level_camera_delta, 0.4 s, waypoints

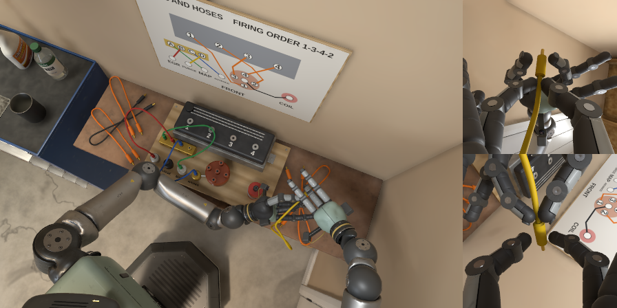R 230 961 178, -32 58 75, -57 -75 33, 20, tips 0 -19 145, 23 101 131, 0 18 146, -23 101 130. L 196 976 156, 83 -53 16, -56 -78 28, 2, tips 0 9 146, 23 -87 141, 0 -10 147, -23 -78 145. Base. Camera 1309, 0 96 29, 100 0 0

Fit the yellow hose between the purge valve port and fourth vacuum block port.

R499499500500500500492t500505500i500502498m500495500r500501499 L500500500500500500498t500476487i500500500m500534480r500499500 B500500500
